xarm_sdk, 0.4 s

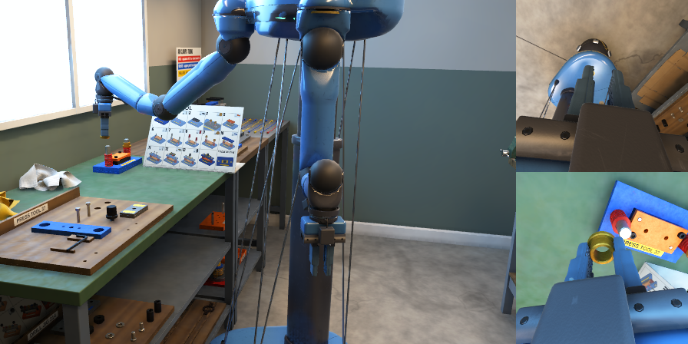R 345 -759 1026, 4 -5 -100, -32 -95 4, 28. L 269 450 878, 0 0 -100, 87 -50 0, 21. Base. Camera 1019 1218 1376, -57 -78 -24, -81 59 2
right.set_servo_cartesian([344.5, -758.8, 1026.0, 177.8, -2.9, -18.5])
right.set_gripper_position(254)
left.set_servo_cartesian([269.0, 450.1, 878.4, 179.9, -0.4, 60.0])
left.set_gripper_position(187)
base.move(0.0, 0.0, 0.0)

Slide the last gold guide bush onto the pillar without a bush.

right.set_servo_cartesian([325.8, -789.5, 997.7, 179.9, -0.3, -18.6])
right.set_gripper_position(4)
left.set_servo_cartesian([269.2, 450.3, 878.2, 180.0, -0.4, 60.0])
base.move(0.1, 0.1, 0.0)
